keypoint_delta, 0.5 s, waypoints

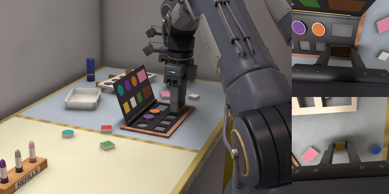R 91 437 1343, 0 100 0, 51 0 86, 34. L 94 436 1141, 0 100 0, 39 1 92, 48. Camera 1259, 1 34 94, 100 -2 0

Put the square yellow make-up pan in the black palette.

R500504500507499511494499489 L499504500504500509498500490
